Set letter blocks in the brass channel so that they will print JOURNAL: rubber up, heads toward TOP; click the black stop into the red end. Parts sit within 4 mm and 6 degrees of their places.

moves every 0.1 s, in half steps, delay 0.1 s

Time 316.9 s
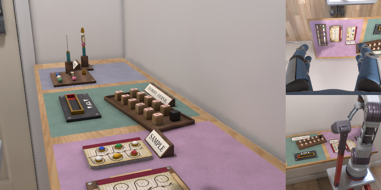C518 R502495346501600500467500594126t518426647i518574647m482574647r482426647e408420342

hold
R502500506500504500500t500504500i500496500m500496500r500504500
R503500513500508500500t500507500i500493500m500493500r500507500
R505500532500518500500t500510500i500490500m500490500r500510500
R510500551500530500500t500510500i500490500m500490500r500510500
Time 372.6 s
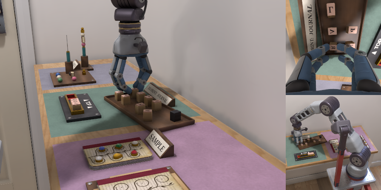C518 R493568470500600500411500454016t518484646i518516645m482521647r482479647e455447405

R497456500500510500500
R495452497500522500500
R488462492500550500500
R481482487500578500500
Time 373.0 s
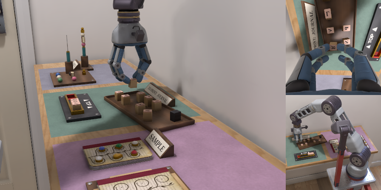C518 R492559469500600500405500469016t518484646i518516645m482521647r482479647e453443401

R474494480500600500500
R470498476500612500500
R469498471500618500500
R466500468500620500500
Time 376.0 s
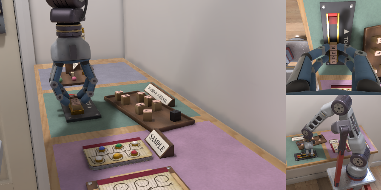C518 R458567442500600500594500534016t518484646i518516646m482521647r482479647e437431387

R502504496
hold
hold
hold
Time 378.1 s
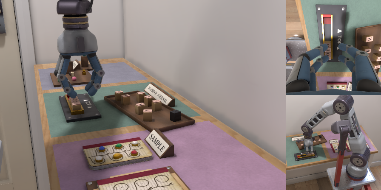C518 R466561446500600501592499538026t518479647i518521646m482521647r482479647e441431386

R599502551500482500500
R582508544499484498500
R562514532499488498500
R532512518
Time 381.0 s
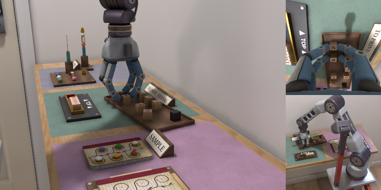C518 R487568457500600501587500550016t518485646i518517645m482521647r482479647e452440397

hold
R500488500
R497474500
R493456498
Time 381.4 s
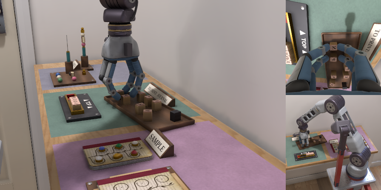C518 R487566457500600501587500550016t518485646i518517645m482521647r482479647e451439396

R482452494498504501500
R457462486500508500500
R433482477500514500500
R412494471499516498500
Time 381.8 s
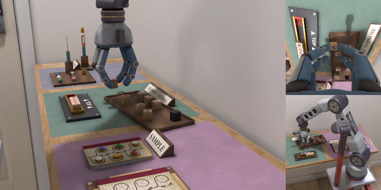C518 R479559454500600501589500545016t518485646i518517645m482521647r482479647e445434390

R404500467498518501500
R407500468500518500500
R419504470500516500500
R441514481500512500500
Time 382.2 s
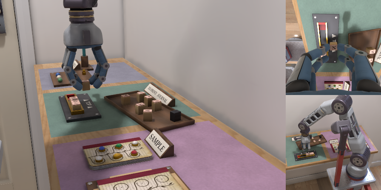C518 R463559449501600501594499535016t518485646i518517645m482521647r482479647e438431386

R466526489
R486526496
R497520500
hold
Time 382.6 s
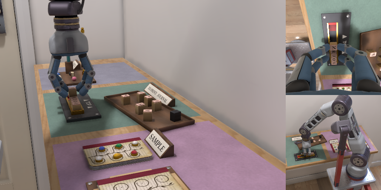C518 R456563447500600500595499531016t518485646i518517645m482521647r482479647e435430386

hold
R500500500
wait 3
R499502498
hold
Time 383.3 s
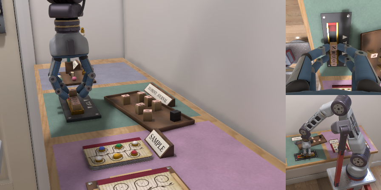C518 R456564447500600500595500532016t518485646i518517645m482521647r482479647e436431387

R499504498
R500506500
R499510498
R500512497
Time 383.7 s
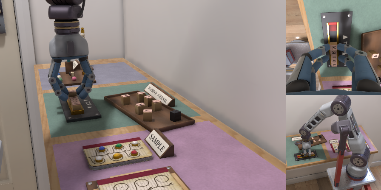C518 R456565447500600500595500532016t518485646i518517645m482521647r482479647e436431388

R502512496
R502508496
R501506494
R501504494
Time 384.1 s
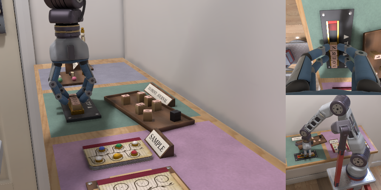C518 R456567446500600500595500532016t518485646i518517645m482521647r482479647e436431389

hold
hold
hold
Rt500494500i500503499
Rt500495499
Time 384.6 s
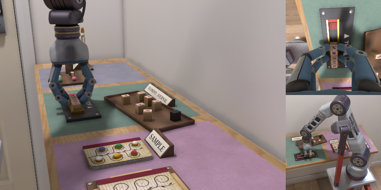C518 R456567445500600500595500532016t519485646i518517645m482521647r482479647e436431389

hold
Rt500497500i500505501
Rt500498501i500503501
Ri500501501
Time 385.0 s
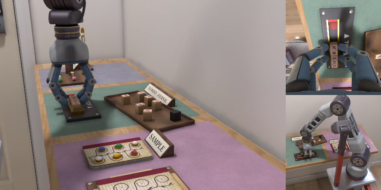C518 R456567445500600500595500532025t519480645i518521645m482521647r482479647e436431389

Rt500500501i500499501
Ri500499501
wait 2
R500492500
R503482497498502501500
R512472493498504501500
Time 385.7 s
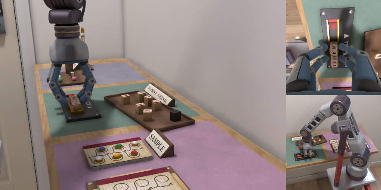C518 R456566445500600500595500531026t519479646i518521646m482521647r482479647e436431388

R529468484500506500500
R554476471500512500500
R578486457500518500500
R592496448500522500500
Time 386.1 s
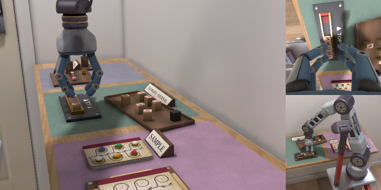C518 R466561440499600500597501524026t519479646i518521646m482521647r482479647e439429382

R597498445500524500500
R598502446499524498500
R598500446499524498500
R596500447499522498500
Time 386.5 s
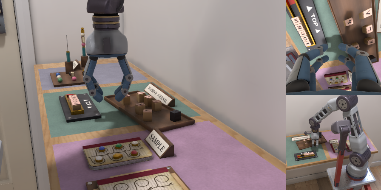C518 R486561429499600500600501507026t519479646i518521646m482521647r482479647e447429377

R594502447500522500500
R577508455499518498500
R559512468499514498500
R530512483
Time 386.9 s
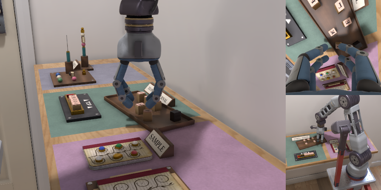C518 R502562420500600500600500494026t519479646i518521646m482521647r482479647e455431375

R512510493
hold
hold
hold
